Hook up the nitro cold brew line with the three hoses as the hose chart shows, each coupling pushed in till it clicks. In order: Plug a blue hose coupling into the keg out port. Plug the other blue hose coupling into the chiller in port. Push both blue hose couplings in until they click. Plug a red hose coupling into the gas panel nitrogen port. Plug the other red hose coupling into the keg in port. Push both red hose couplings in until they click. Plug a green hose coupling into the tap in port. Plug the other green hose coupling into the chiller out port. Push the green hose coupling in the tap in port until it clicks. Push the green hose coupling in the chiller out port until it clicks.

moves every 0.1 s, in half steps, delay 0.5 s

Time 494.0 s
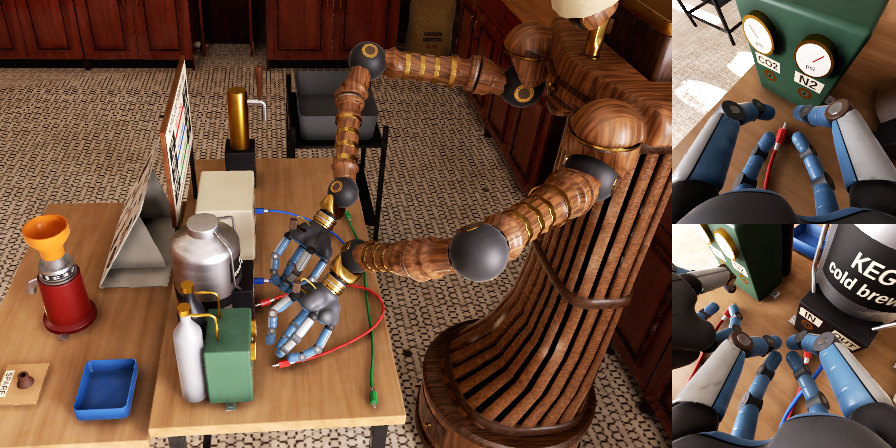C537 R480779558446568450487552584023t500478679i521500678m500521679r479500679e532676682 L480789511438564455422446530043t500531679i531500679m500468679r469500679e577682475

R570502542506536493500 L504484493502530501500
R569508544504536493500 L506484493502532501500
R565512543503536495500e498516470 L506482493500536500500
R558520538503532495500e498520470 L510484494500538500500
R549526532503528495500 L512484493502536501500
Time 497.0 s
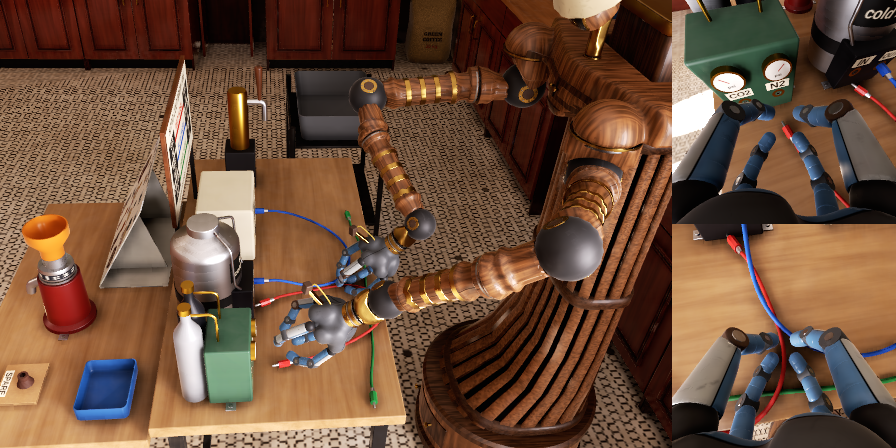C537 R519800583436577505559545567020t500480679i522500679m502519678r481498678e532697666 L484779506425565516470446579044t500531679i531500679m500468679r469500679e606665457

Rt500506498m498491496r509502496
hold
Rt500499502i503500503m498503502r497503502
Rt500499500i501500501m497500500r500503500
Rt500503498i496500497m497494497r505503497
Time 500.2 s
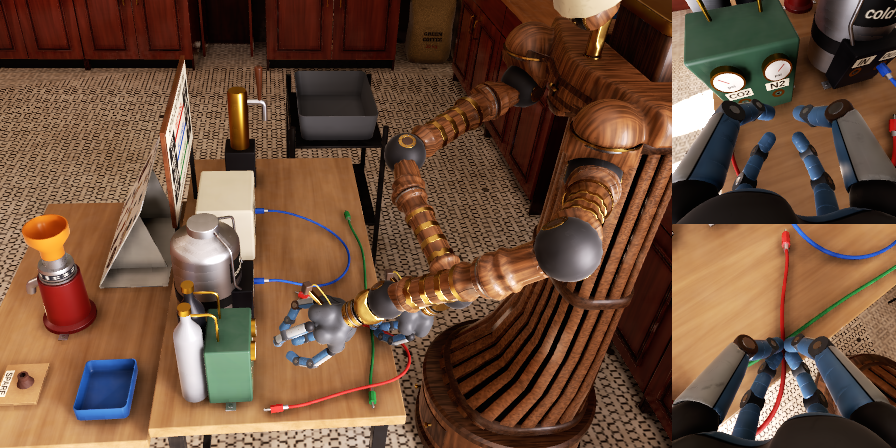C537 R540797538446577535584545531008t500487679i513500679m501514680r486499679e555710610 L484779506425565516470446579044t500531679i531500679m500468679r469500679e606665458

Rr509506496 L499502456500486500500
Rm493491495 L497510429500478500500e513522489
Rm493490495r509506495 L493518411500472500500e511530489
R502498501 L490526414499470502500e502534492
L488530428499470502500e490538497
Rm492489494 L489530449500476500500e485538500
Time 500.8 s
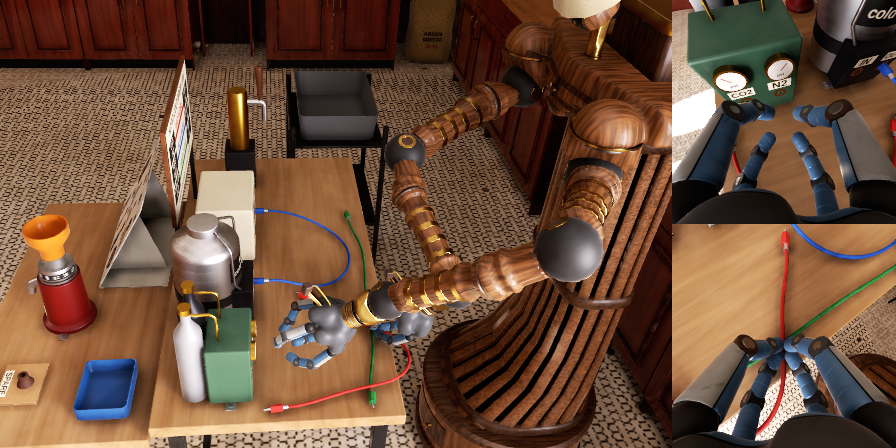C537 R540797538446577534584546531008t500487679i513500679m501514679r486499679e555710610 L484780503425565514468446578044t500531679i531500679m500468679r469500679e607665457

Rr510506495 L491526471498484499500e482532504
L497514489498492499500
Rr510506494 L501504498500496500500
Rm492488493
Rm491488493r510507494
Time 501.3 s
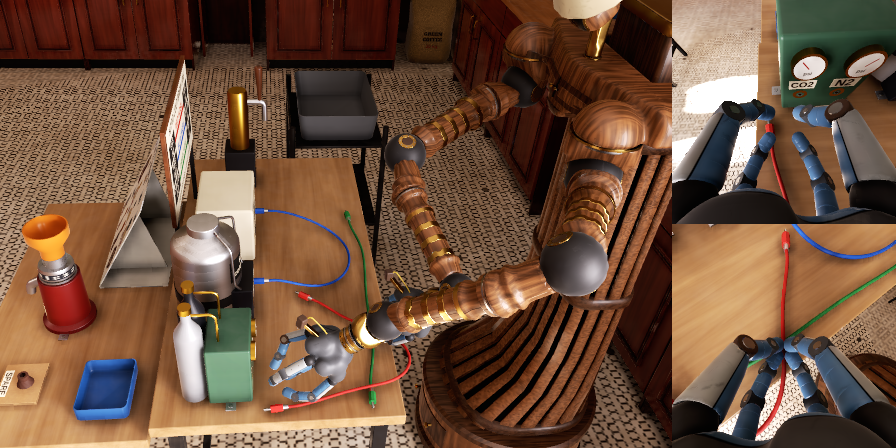C537 R540797537446577534584546531008t500487679i513500679m501514680r486499680e555710610 L481786480424564495449445567044t500531679i531500679m500468679r469500679e608673455

Rm491488493r511507494
hold
Rm491487493 L499498502
R501500502 L498506499498502499500
R501502502r512507493 L498516499498504499500
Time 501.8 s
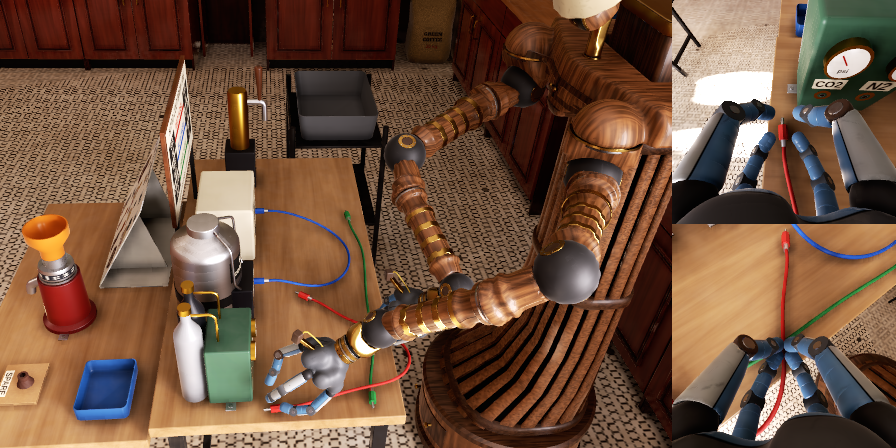C537 R540797537446577534584546531008t500487679i513500679m501514679r486499679e555710610 L480790477424565490445446564044t500531679i531500679m500468679r469500679e607675455

R501504502 L496520499499504502500
R502504501t500498500i503500499m491490492r509508493 L498520499499504502500
Rt500492500i508500500m490497493r502508494 L500514508
R503500503t500487500i514500500m490504493r495508494 L499504518
Rt500485500i516500500m491511494r488507495 L500498525
R501496502i512500500m493511496r488505496 L500498525
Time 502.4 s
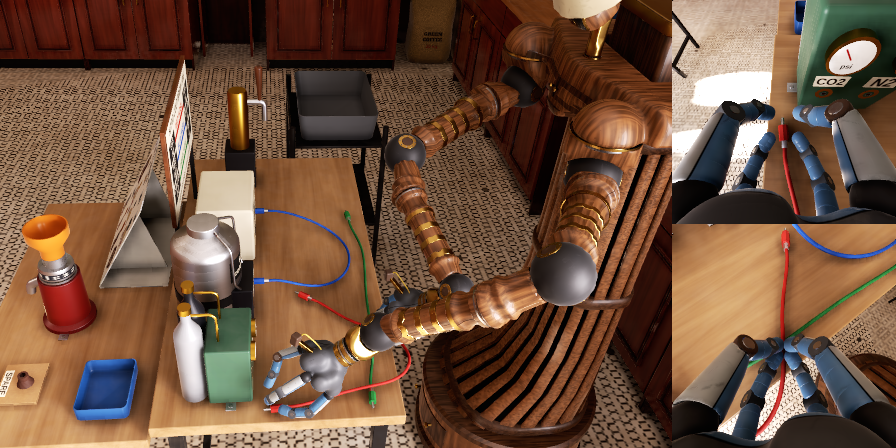C537 R540797538446577534584546531007t500487679i513500679m501514679r486499679e555711610 L479793477424564491447446565044t500531679i531500679m500468679r469500679e607678455

Rm497510498r489502499 L500498523
R501490502t500498500m500508501r492498502 L500498523
R497470505500498500500m503506503r497495505e494476498 L500498523
R486450513500494500500m504504504r499494505e484444504 L500496523
R461442531499484502500m506500504r501496503e463432536 L500496523
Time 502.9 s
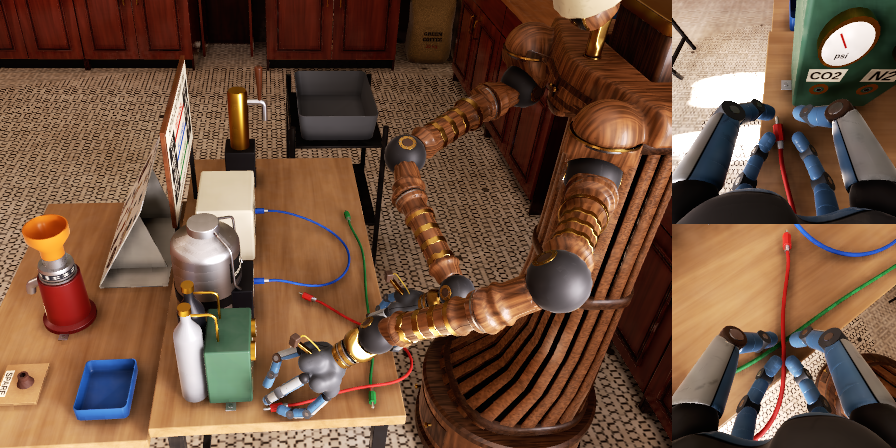C537 R540798538446577534584546531035t500470679i529500678m493525673r475506673e555711610 L479795481424564492448446566044t500531679i531500679m500468679r469500679e605681456

R437446547501474502500m505498503e452440564 L500498523
R422462560502470501500e448452583 L503498511
R414476564502466501500e450456594 L507496498500500500500
R414490566501464502500e454462600
R415492562499464502500e460482611 L506496500e498504501
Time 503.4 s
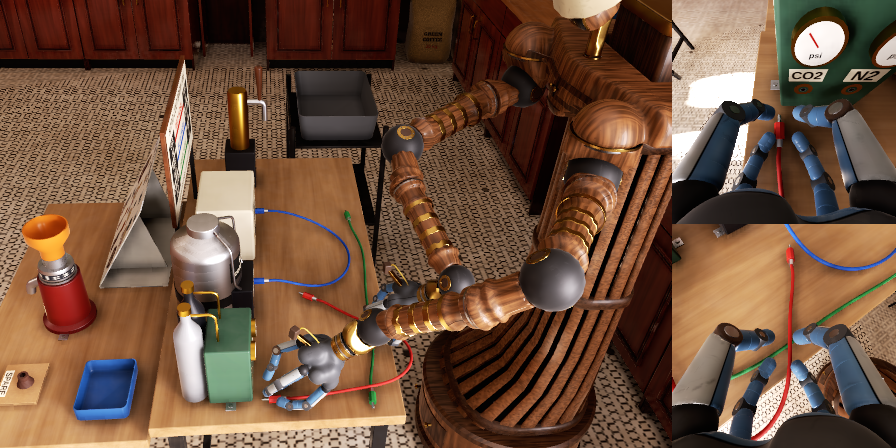C537 R536789540443576531581546536046t500468679i532500679m497534677r467501678e550700614 L478795486424564492448446566044t500531679i531500679m500468679r469500679e602681457

R420494557499468502500e465494607 Le498504499
R430504553499472502500e477492593
R446506539499478502500 L502500501
R464504527500486500500
R482502514498492499500
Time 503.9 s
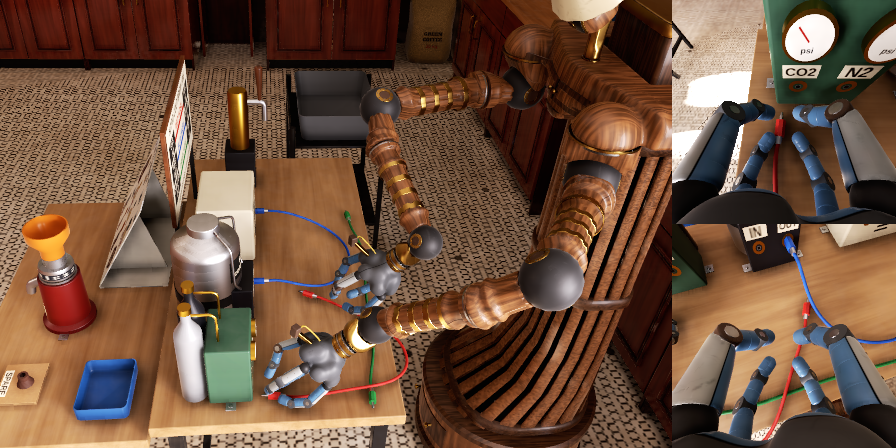C537 R512783555434575511564547561044t500468679i532500679m500532679r468500678e536689641 L479795487424564492448446566044t500531679i531500679m500468679r469500679e603681457

R494500507
hold
hold
hold
hold
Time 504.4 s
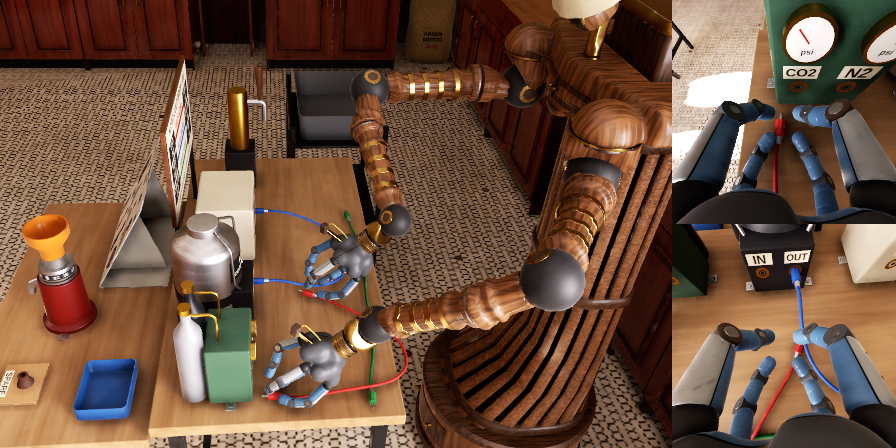C537 R498784564433574499552547571044t500468679i532500679m500532679r468500678e532686658 L479795487424564492448446566044t500531679i531500679m500468679r469500679e603681456

hold
R509500506500494500500 L496496493500512500500
R513504512500488500500 L490498485500522500500
R515508512500486500500 L495504488500516500500
R517514513500484500500 L501512498
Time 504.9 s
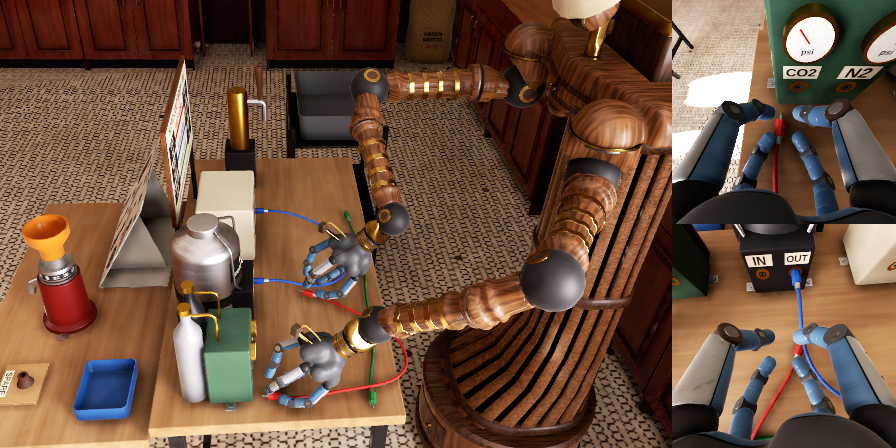C537 R498784564433574499552548571044t500468679i532500679m500532679r468500678e532687659 L479795487424564492448446566044t500531679i531500679m500468679r469500679e603681456

R515516512500486500500 L502516501
R514518510500488500500 L502516501t500497500i496500500m500502500r503500500
R510520509500492500500 L501512502t500491500i491500500m499507501r508499501
R507522506500494500500 L499510502t500488500i487500500m498509502r510497501
R501522502 Lt500492500i494500499m497510501r504497500
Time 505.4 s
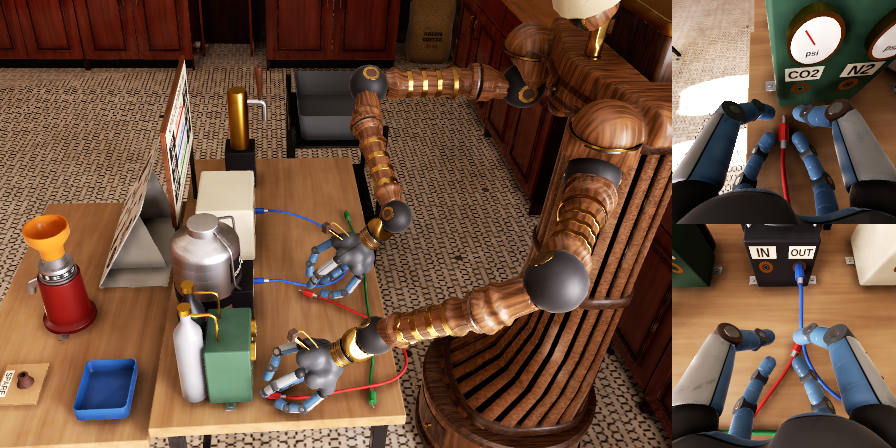C537 R501786566433574492544547576044t500468679i532500679m500532679r468500678e532686664 L478797485424565500455446571044t500531679i531500679m500468679r469500679e605682456

R501522502 L499506502t500494500i493500499m497499501
R501520502 Lt500499498i496500497m497501498r503497498
R501518502 Lt500497497i492500496m496505496r508496497
R501514502 L501500502t500495496i490500494m496509495r511496495
R502510501 L501494502i493500496
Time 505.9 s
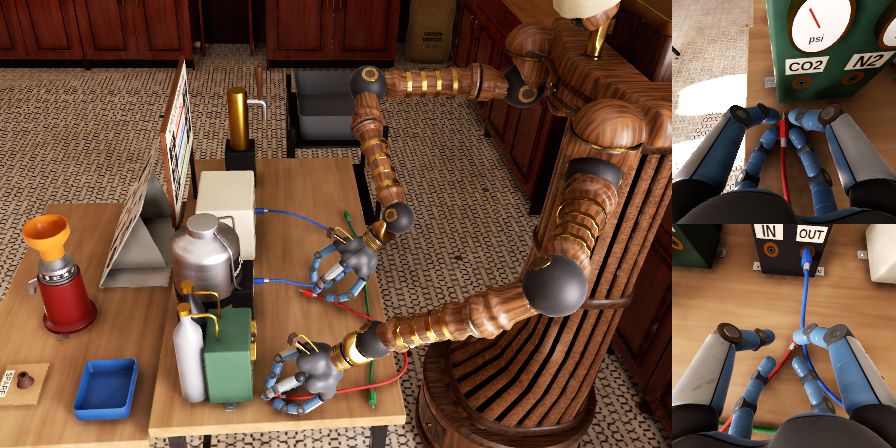C537 R503792568434574488538547580044t500468679i532500679m500532679r468500678e531689666 L478799485424565500455446571021t500520679i521500679m503480679r480503679e605684456

R501504490498504501500 L505488503500502500500
R498498479499508504500 L509484506
R495498465498512506500e507510444 L515478514500506500500
R493498457498514506500e511516437 L519476522499510502500
R494498455500514506500 L523478531499512502500
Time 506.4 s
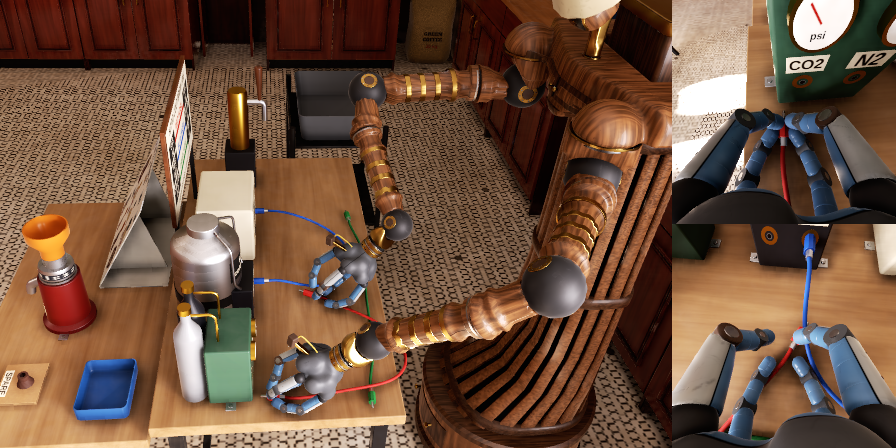C537 R503797568434574488538547580044t500468679i532500679m500532679r468500678e531693665 L477799485424565500455446571014t500514675i511500674m504481677r482504677e604684456

R493498457500514508500 L524482542502512501500
R495500464500512508500 L523486546502512501500
R496498468498510506500 L521488545500514500500
R499498475499510504500 L521492543500512500500
R499498481499508504500 L519494536500510500500
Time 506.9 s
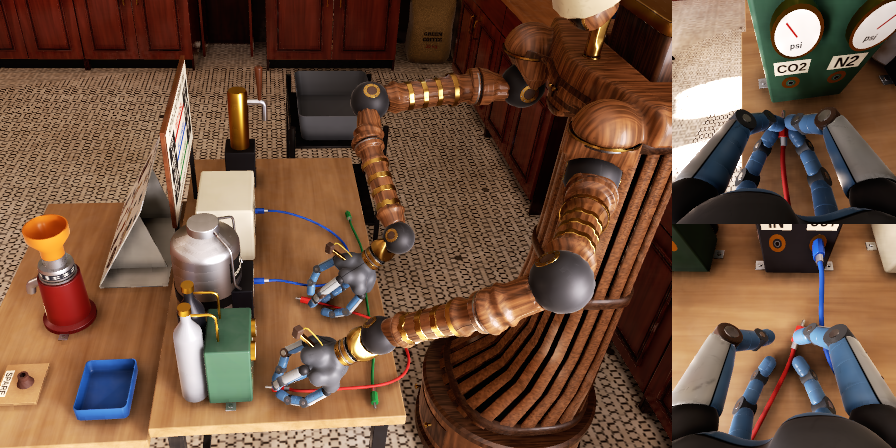C537 R501797558430571495545549575044t500468679i532500679m500532679r468500678e534696652 L481794489424564505460446574013t500514675i510500673m505481677r483504677e608680454

R500498485499504504500 L515494529500508500500
R500498492499502504500m499500500 L509496519500506500500
R501498496499502502500 L505498512
L504498507
hold
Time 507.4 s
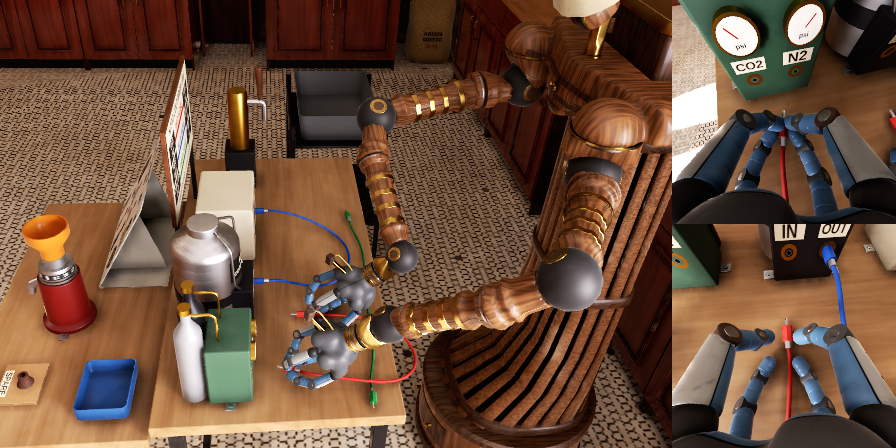C537 R499797550427568502550552569044t500468679i532500679m500532679r469500678e538701640 L487792501425564514468446578013t500514675i510500673m505481677r483504677e609678454

hold
hold
hold
hold
Rm499500501
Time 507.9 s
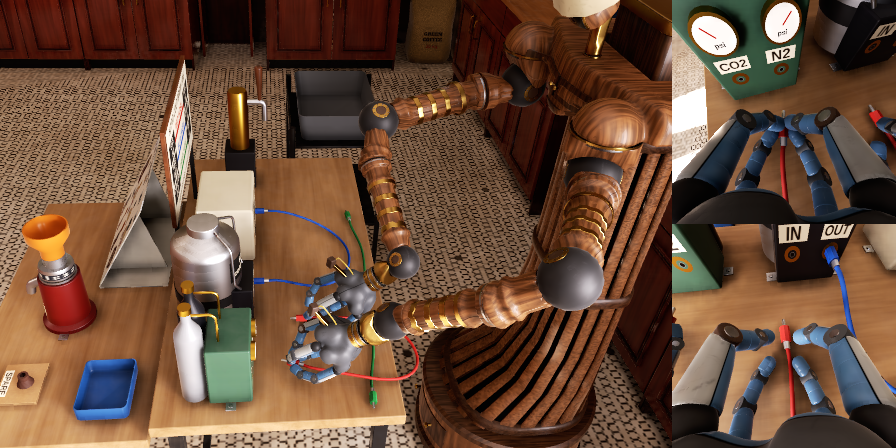C537 R499797548426567503550553569044t500468679i532500679m500532679r469500678e538701638 L488792504425564516470446579013t500514675i510500673m505481677r483504677e609678454

hold
hold
hold
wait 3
Rm499501500
hold
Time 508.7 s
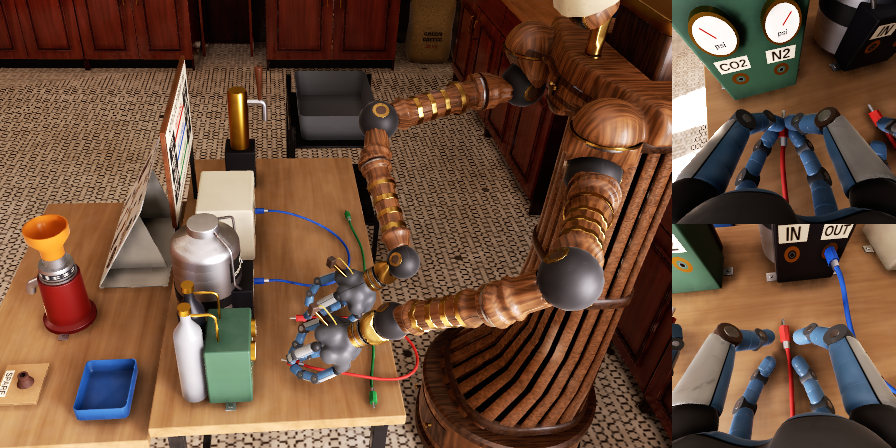C537 R499797548426567503550553569043t500468679i532500679m500531679r469500678e538701638 L488792504425564516470446579013t500514675i510500673m505481677r483504677e609678454

hold
hold
R502498501
hold
hold
R501498502
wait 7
Rm500501499
hold
Rm500501500
hold
Rm500500501
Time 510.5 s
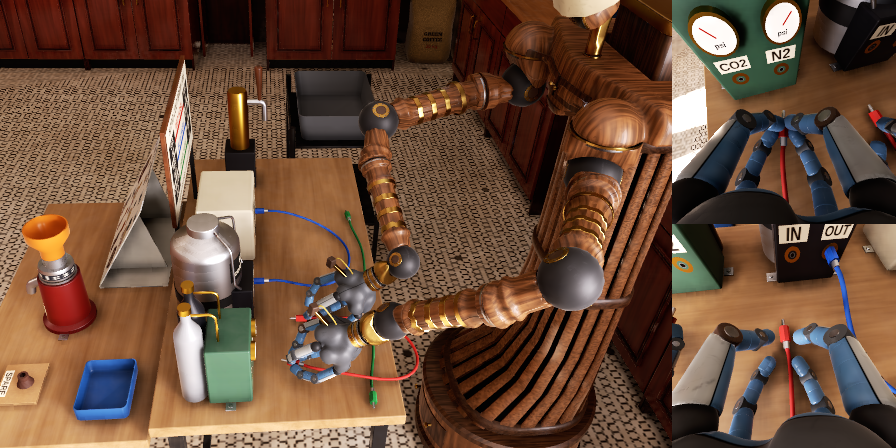C537 R499797548426567503550553569044t500468679i532500679m500531679r469500678e538701638 L488792504425564516470446579013t500514675i510500673m505481677r483504677e609678454

hold
hold
hold
hold
hold
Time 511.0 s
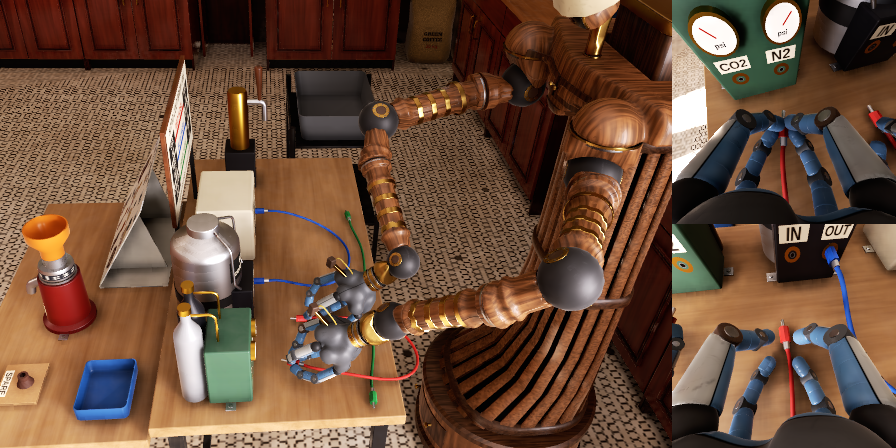C537 R499797548426567503550553569044t500468679i532500679m500532679r469500678e538701638 L488792504425564516470446579013t500514675i510500673m505481677r483504677e609678454

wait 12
R488494505499492502500
R475490508501486504500
R471492509501482504500
R471496507499482504500
R478502506499486502500
R488508505499492502500
R495512503499496502500
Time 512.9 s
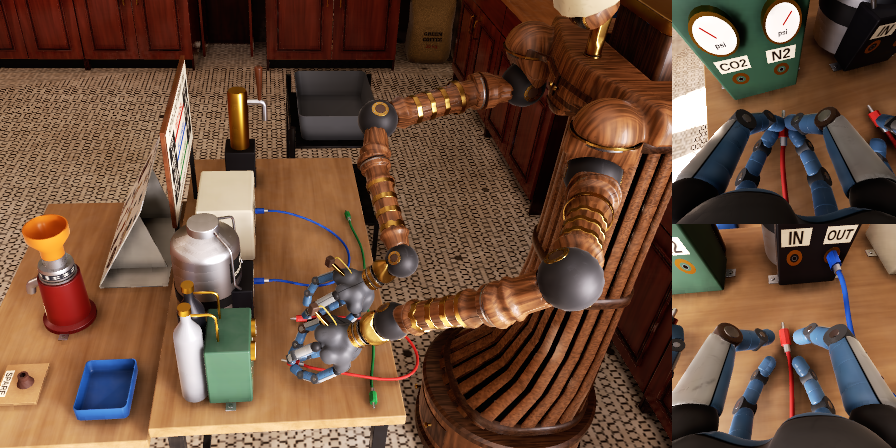C537 R496796548425566499546553571044t500468679i532500679m500532679r468500678e537700640 L488792504425564516470446579013t500514675i510500673m505481677r483504677e609678454

R499514502t500503500i498500500m500497500r502500500
R501514502t500508500i492500500m499492500r506501501
R499512504t500512500i488500500m498489500r509502501
R499510504t500511500i488500500m497490501r509503501
Rt500502499i496500498m498498499r501503499
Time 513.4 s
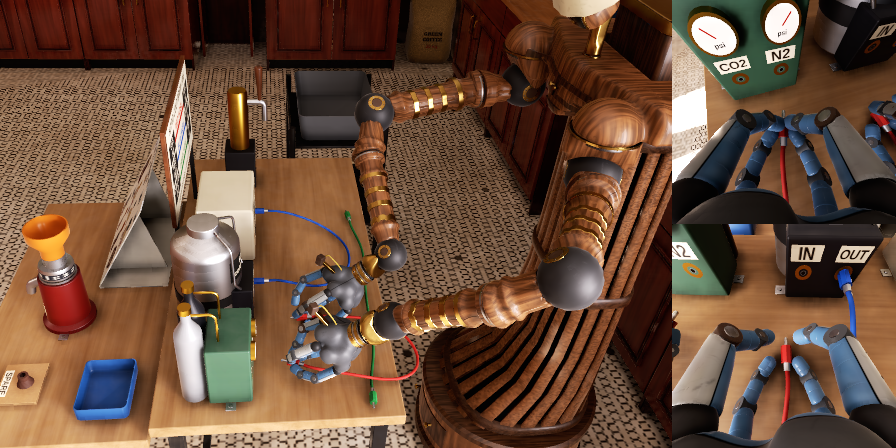C537 R491797549424564491536554576043t500468679i532500679m501531679r470499678e536699645 L488792504425564516470446579013t500514675i510500673m505481677r483504677e609678454

Rt500501497i496500496m497496496r503503497
Rt500503496i494500494m496493494r507504495
R501500502r506504496
R501494502t500502499i497500498
R501478502i499500500m496494497e499486498
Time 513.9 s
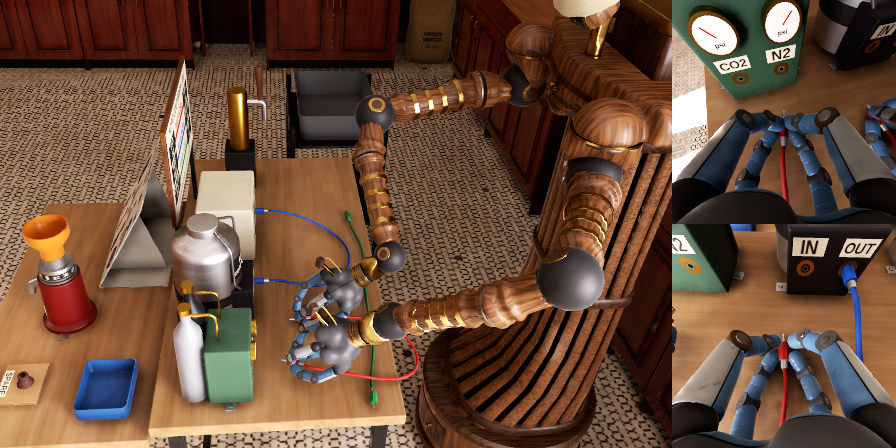C537 R491799549424564491536554576019t500481679i520500679m504520679r480496678e536700645 L488792504425564516470446579013t500514675i510500673m505481677r483504677e609678454

R501466502e498476501
R503464503e498478501
R502468501
R502482501
R499488502
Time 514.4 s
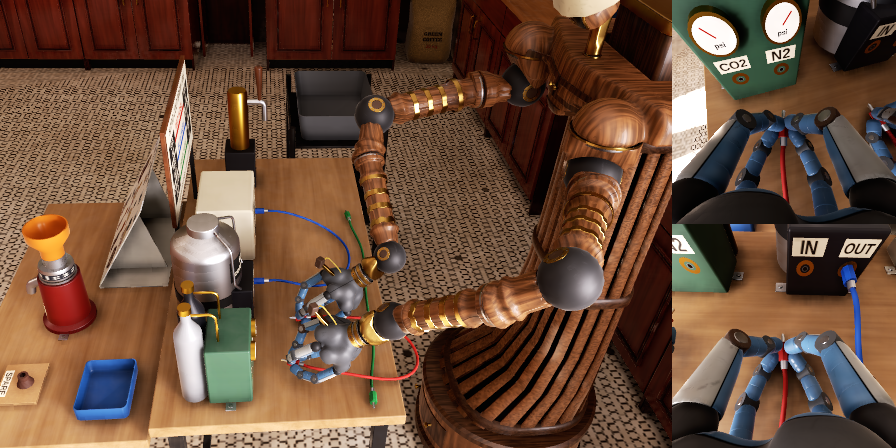C537 R491798549424564491536554576016t500483675i514500673m504519676r481496676e536699645 L488792504425564516470446579013t500514675i510500673m505481677r483504677e609678454

hold
hold
R504498501
hold
hold
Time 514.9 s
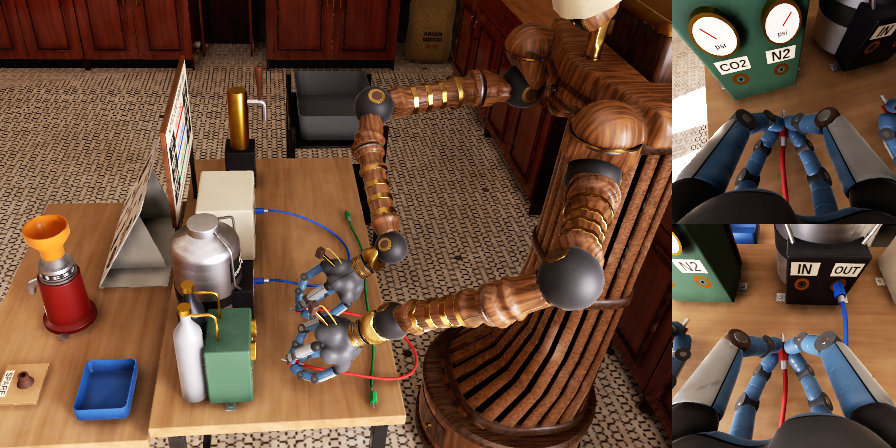C537 R491791549424564491536554576016t500483675i514500673m504519676r481496676e535694646 L488792504425564516470446579013t500514675i510500673m505481677r483504677e609678454

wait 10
R490494508 L496492507500496500500
R477488515499500498500 L488486513499492498500
R461484523499502496500 L480480520499486498500
R451482526499502496500 L473478524499480496500e446478533
R451484522499500496500 L470480521499476496500e443478536
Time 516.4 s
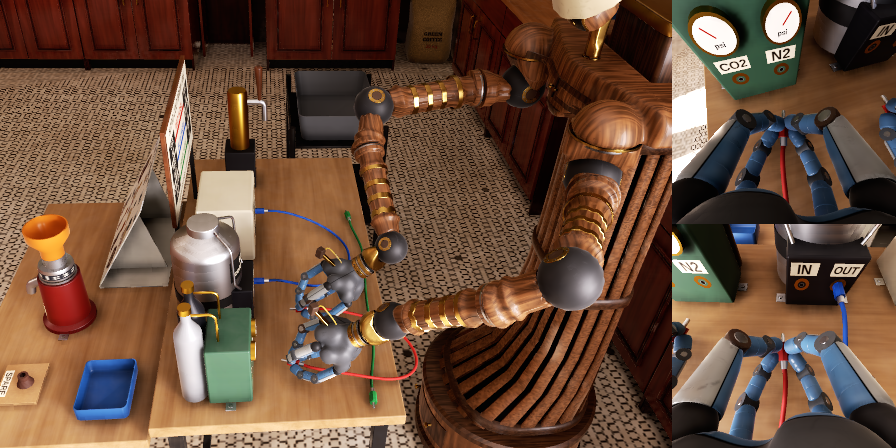C537 R491791549424564491536554576016t500483675i514500673m504519676r481496676e535694646 L488792504425564516470446579013t500514675i510500673m505481677r483504677e609678454

R454484517501500496500 L471484517499476496500
R460490512501502496500 L472490511499480498500
R467494506499502496500 L475494508499482498500
R478496504 L482496504499486498500
R487496503 L489496503499490498500
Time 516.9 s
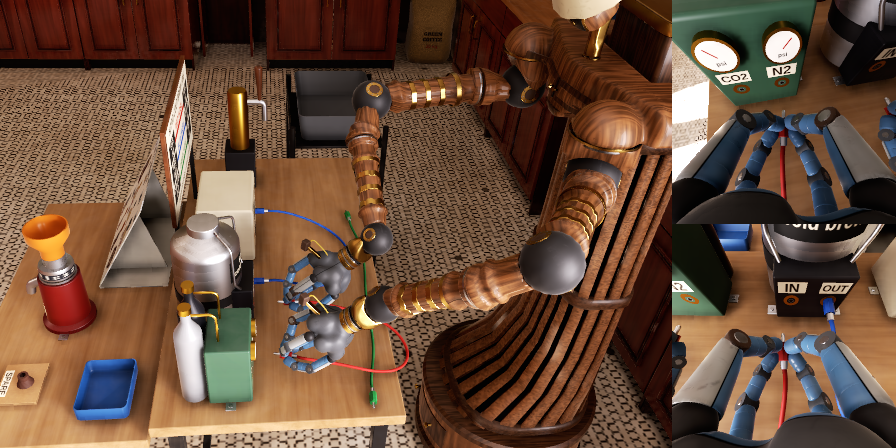C537 R480788554426567491539553576016t500483675i514500673m504519676r481496676e533692652 L481788508425566505457447573013t500514675i510500673m505481677r483504677e599672460

R495498503500500500500 L495496503
R499498502 L499496504500498500500
hold
hold
hold
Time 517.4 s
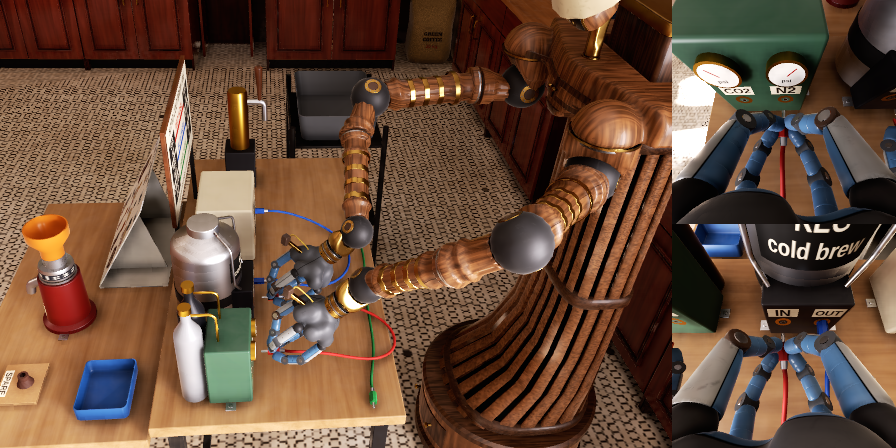C537 R471787555428569493541551575016t500483675i514500673m504519676r481496676e533691653 L475787508427568493445448566013t500514675i510500673m505481677r483504677e589669467

hold
hold
hold
hold
hold
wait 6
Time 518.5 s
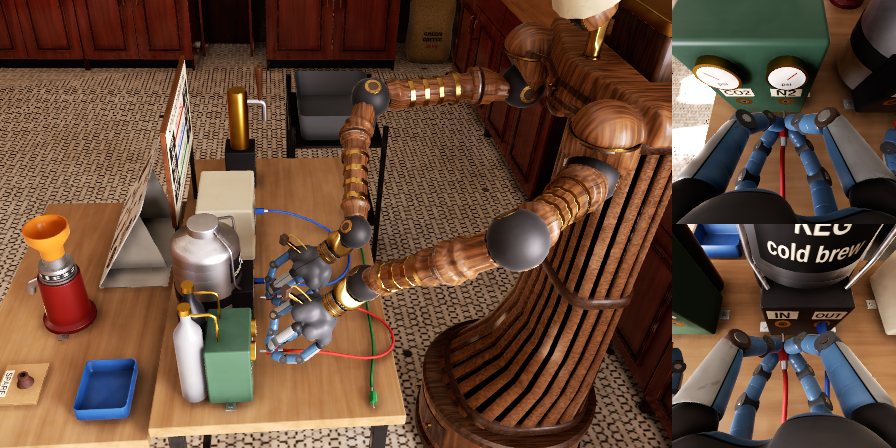C537 R471787555428569493541551575016t500483675i514500673m504519676r481496676e533691653 L475787509427568493445448566013t500514675i510500673m505481677r483504677e589669468

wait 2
R494498498500504500500 L495498503500498500500
R488498497500510500500 L490498506499498502500
R488500497500508500500 L486498507499498502500
R490500499500504500500 L486498505
R489498501500502500500 L489498503
R491496502 L491496502
R494496500 L494496500
R496498501 L496498501
R498498501 L498498501
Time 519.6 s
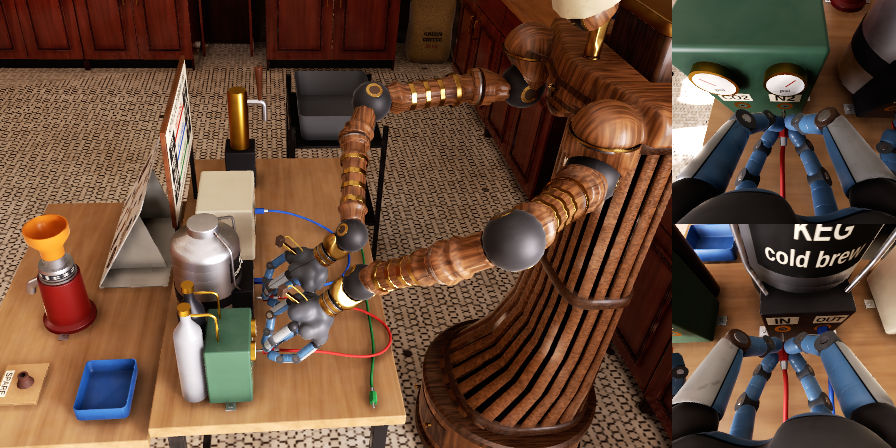C537 R468788554428569497545551573016t500483675i514500673m504519676r481496676e534693650 L472787509427568492444448565013t500514675i510500673m505481677r483504677e586669469

hold
R499498502
hold
hold
hold
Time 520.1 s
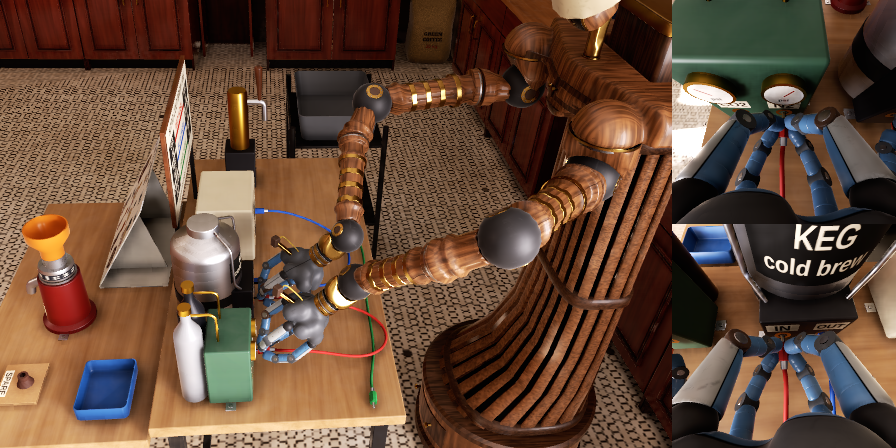C537 R466788554428569497546551573016t500483675i514500673m504519676r481496676e534693649 L470787509427568492444448565013t500514675i510500673m505481677r483504677e585670470

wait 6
R498498501t500502499i497500499m496491496r509504496 L496498501t500498499i496500498m495511494r511496494
R494498500t500508495i489500493m496482490r517504490e503502490 L493498502t500492495i488500492m495520488r520496488
R489498501t500511493i485500490m496478486r521504487e503502490 L489496501t500489493i484500489m495524485r524496484
R487496503t500508495i488500492r521504487e502504492 L485498500t500495497i491500495m496516491r517495490
R487500503t500501500i496499498m496487493r513505493 L487500503t500503502i500501501m495506497r508494497
R489500501t500505497i489499493m495480488r520506488 L491500502t500497499i492501496m495514492r516494492
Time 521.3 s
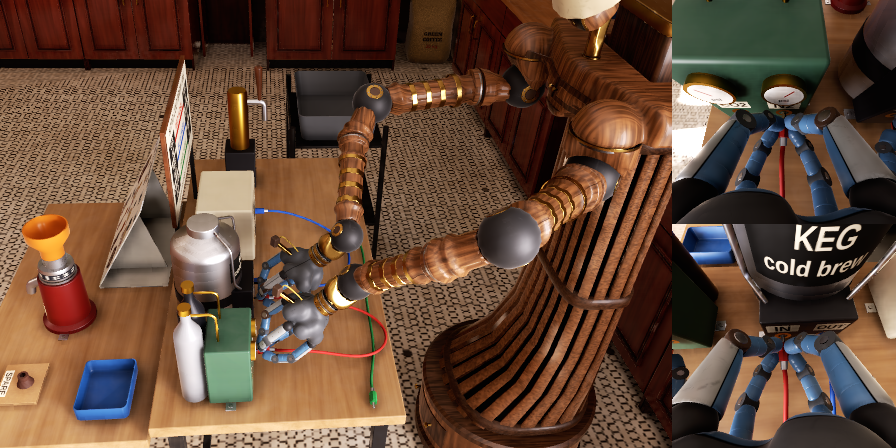C537 R466788554428569497546551573016t500483675i514500673m504519676r481496676e534694649 L470787509427568492444448565013t500514675i510500673m505481677r483504677e585670470

Lt500491494i484502490m495523486r524494485
R493500502 L494498500i484501489
hold
hold
R497500503 L499500502
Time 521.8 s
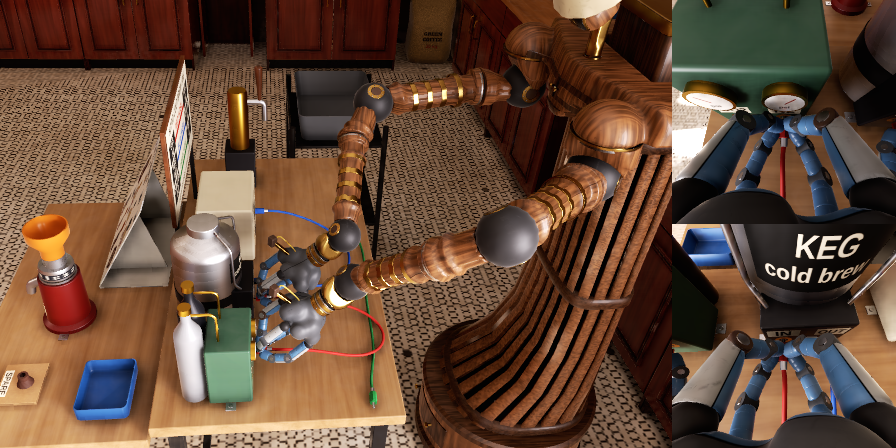C537 R464787554428569497546551573008t500489672i510501671m505517675r483494675e534693648 L468787509427568492444448565011t500512674i510499673m504482676r483505677e584669471

R501500502i490499494m496481488r519504489 L503500503i485502490m496522486r523496485
R503500503t500501500i495499498m496487493r513504493 Lt500498498i492502494m496515491r516496490
Rt500492504i506499504m496499500r502504500 Lt500507503i505501502m496502499r502496498
Rt500487507i514499508m496507504r493504504 Lt500513506i514501506m496493503r492496503
Rt500488505i514499507m496509503r492504504 Lt500512505i515501506m496491503r491496503
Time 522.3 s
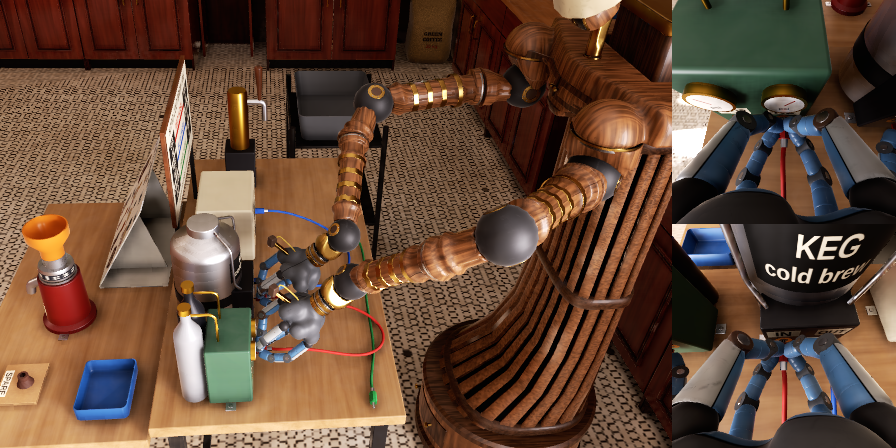C537 R464787554428569497546551573007t500489672i509501671m505516675r483494674e534693648 L468787509427568492444448565007t500510673i509498673m504483676r484506676e584669471

Rm495508503r492505504 Lt500509503m495492503r491495503
Rt500492503i506500501m495507502r493506502 Lt500510504i508500503m495494502r494494502
Rt500490503i507500501m498504500r496502500 Lt500512503i510501502m498496500r496497500
Rt500489503i507500501 Lt500513504i510501503m501498500
Rt500489504i506500502m501500500r500499500 Lt500513504i510501502r499501499
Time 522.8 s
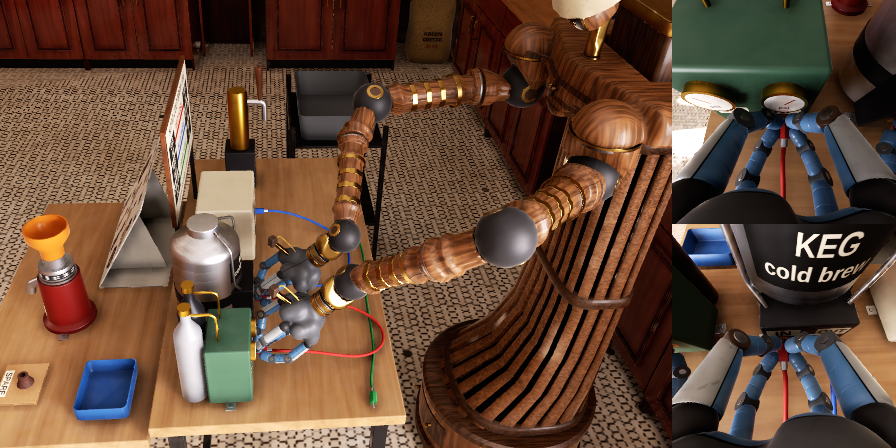C537 R464787554428569497546551573022t500481676i521500677m503522678r478496678e534693648 L468787509427568492444448565020t500518676i519500677m503478678r478504678e584670471

R499498504t500490504i505500502 L498496501t500513505i509501503m501500500
R513504506500494500500t500490504 L512502501501502498500t500513505i509501503
R525508507498490499500t500490504i504499501 L524508502499502496500i508502503
R521508506t500494503i500499500 L520506503t500501500i497501499m500504498r503500499
R511502505500498500500t500503499i498500499 L510500503501502498500t500489496i488500495m500510496r508500497
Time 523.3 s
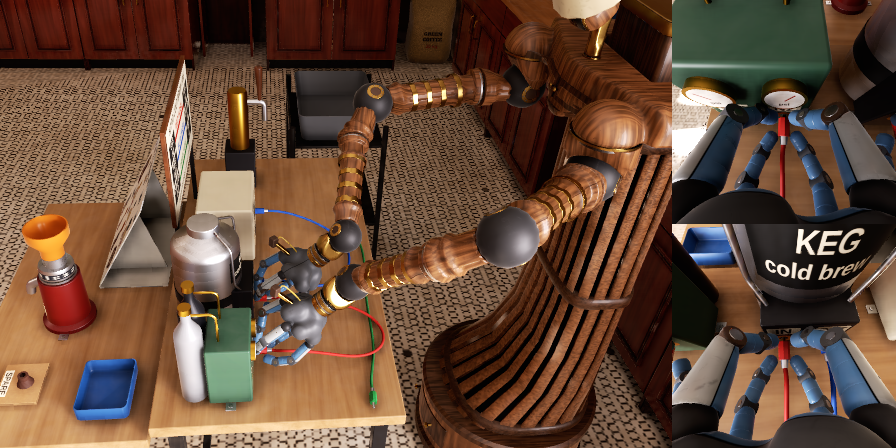C537 R465787554428569497546551573033t500476677i527501678m499528679r472500679e534693648 L469787509427568492444448565032t500524676i525499677m500472679r472500679e584670471

Rt500506498i497500499 L504498501t500484493i481499491m500515492r514500493
Rt500508498i496500500m500496500r504500500 L502498501500500500500t500499500i499499500m500499501r499500501
Rt500511499i491500500m500491500r509500500 Lt500499503i500500504m500496504r500500504
Rt500513500i488500500m500488500r511500500 Lt500494503i497500504m500492504r492500504
Rt500505497i492500496m500491496r509500496 Lt500494501i497500501m500499501r499500501
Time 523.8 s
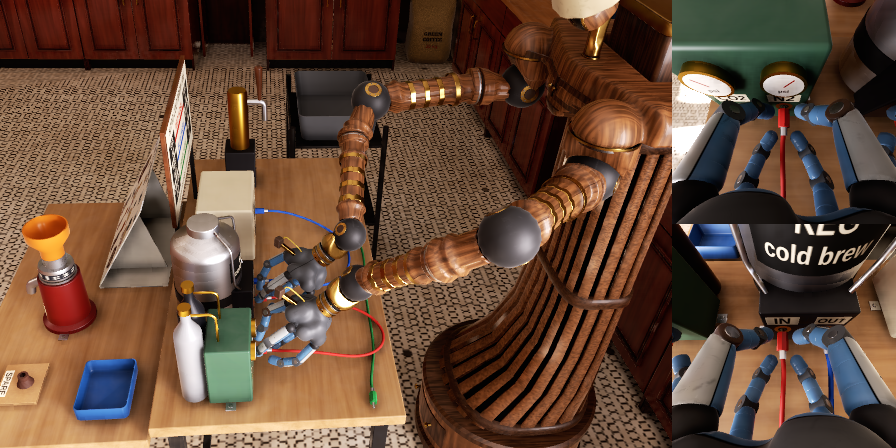C537 R468789555428569493542551575042t500466681i530500679m500528679r472500679e533693652 L472789509429570493444449566034t500530679i528501678m500476677r475500677e585669470

Rt500501499i498500499m500497499r503500499 Lt500494496i490500495m500513495r512500495
R501498502t500502499i499500499m500498499r502500499 Lt500494495i489500494m500517494r517500494
Rt500510497i489500496m500488495r511500495 Lt500498498i495500497m500509497r509500497
Rt500517492i478500488m500477487r522500487 Li496500498r506499498
Rt500520488i473500483m500472481r527500482 Lt500498499i494500497m499506497r506499497
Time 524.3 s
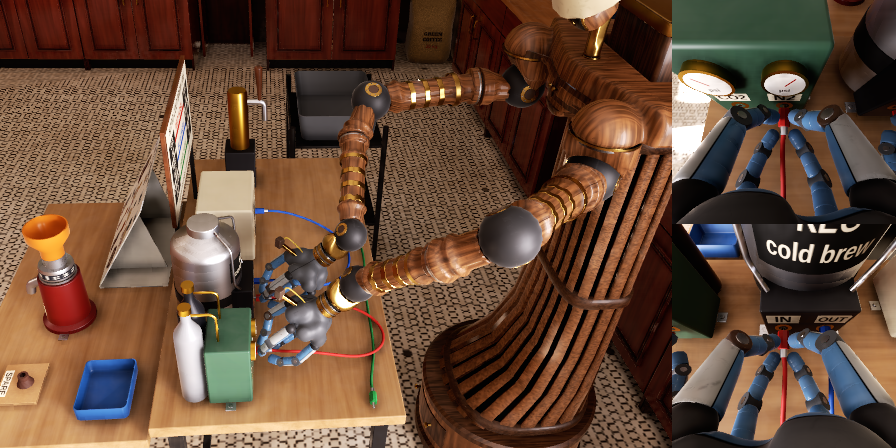C537 R469789554428569493542551575017t500481679i519500679m500518679r482500679e534693652 L472789509429570493444449565024t500519679i520500679m500476679r475500679e586669470

Rm500473482 Lt500497498i493500496m499508496r508499496
R500502500t500518489r525501484 L499498502t500496498i492500496m499509496r509499495
R498502501m499474483 L496498501t500495498i491500495m499510495r510499495
R494502500 L492498500t500495497i490500494m499511494r511499494
R485502500 L485498500t500494497i489500494m499512494r512499494e490512506
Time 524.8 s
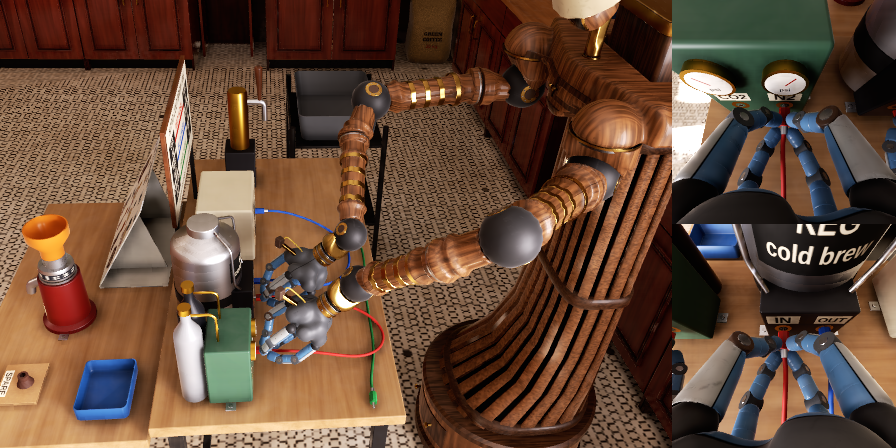C537 R468789554428569493542551575012t500483678i517500678m501515678r486499677e534693652 L472789509429570493444449565015t500518677i517500677m501483677r483501677e586669470

R479502501 L479498501t500494497i488500494m499513493r513499493e491520504
R475502501 L477500500t500494497i488502493m499514492r514499492e494524500
R471504500 L475500500i487502493m499516491r516500491e493518502
R470502502 L473500499t500494497i486503492m499517490r517500491
R472500503 L475498499i485503492m499518490r518500490
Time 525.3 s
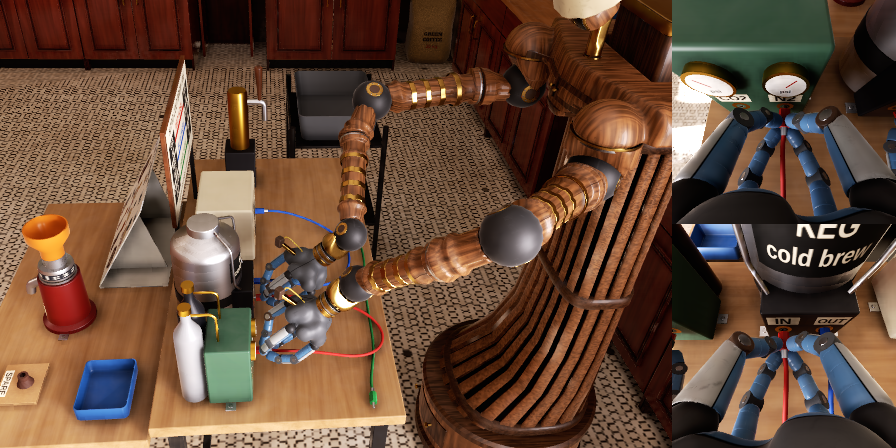C537 R468788554428569494542551575011t500484678i517502677m501515678r486500677e534693651 L471788509429570493444449566012t500515675i515498676m501484677r484501677e585669470

Lt500493496i484503491m500519489r519500489
L480498499t500493496i484503490m500521488r521500488
L480498499t500492495i483504489m500522487r522500487
R478500504 Lt500491495i482504488m500523486r523500486
Li481504488m500524485r524500486
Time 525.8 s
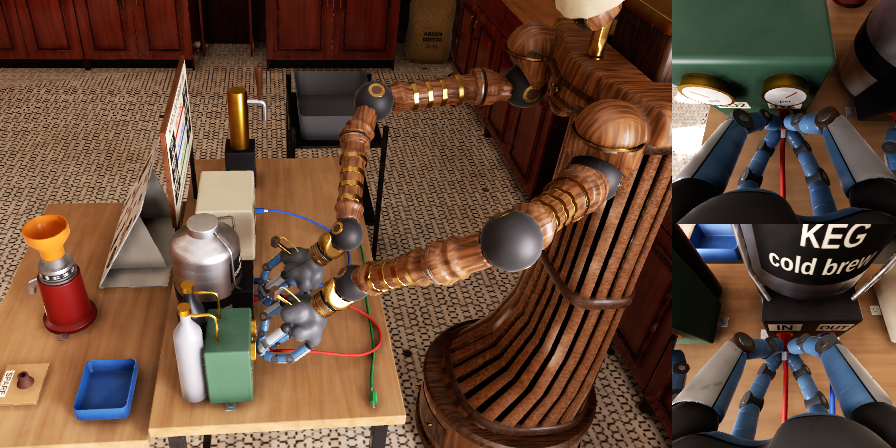C537 R466788553428569494542551575011t500487676i516505677m499517679r486500677e534694650 L469788509429570493444449565011t500513675i514497675m500483677r483500677e585671470

Lt500490494i480504487m500525484r525500484
R480500505t500513492i477496485m501472482r524500484 L482498499
R488502505t500506495i485496491m501482488r515500490 L490500499t500497497i488504492m500516490r516500490
R498504506t500492500i502496498m501500496r497500498 L498502501t500509502i505504500m500499498r499500498
R502502507t500483503i514496502m501513500r484500502 L501502502t500518504i516503503m500487501r487500501
R505500505t500482504i517496503m500516502r482501503 L505500503t500518505i518503504m500484503r485500503
R509494505i515497504m500514503r484501503 L510494503i515501504m500484503r486500503
R514486504i506499501m500506501r494500501 L514484502t500509503i508501502m500494501r494500501
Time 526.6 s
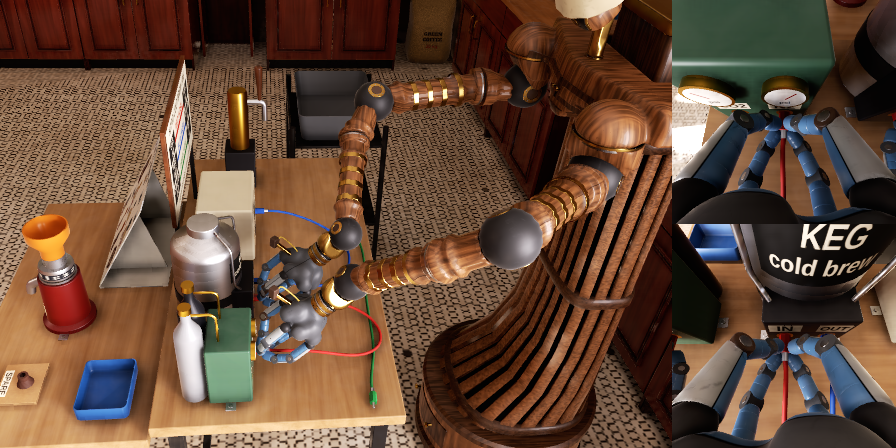C537 R466788553428570493542551575011t500487676i516505677m499517679r486500677e534694651 L469788509429570493443450565010t500513674i514496675m500483677r483500677e585671470

R521474506i501500500m500501500r499500500e499480502 L522474502t500507502m500499500r499500500
R534464513500502500500t500500499r501500500 L532466503500496500500t500502501i501500500
R546452529500510500500t500501499r501500500 L546452500499488502500t500498500i499500500m500501500
R555448550500518500500 L557444497499482502500m500501500
R552452568501526502500t500501500 L558454491499476502500e527486485
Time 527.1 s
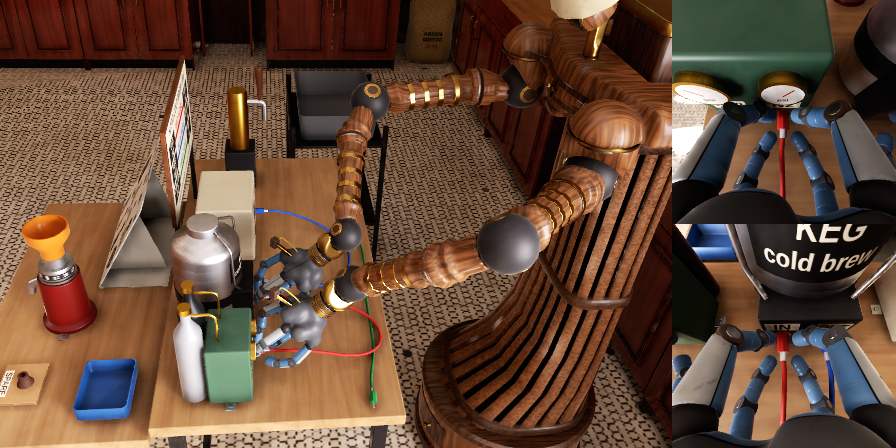C537 R466789554428569493542551575044t500468679i532500679m500532679r467500679e533693652 L470788509429570493444449566043t500530678i531500679m500467679r468500679e587671468

R546462581501532502500 L551464487499470504500e525520478
R540476588501534502500 L546478483499466502500e512530485
R538486589501536502500 L542486482498464501500e497522497
R536490590503538503500 L542490482497464503500
R538490591503536503500 L542492484497464503500
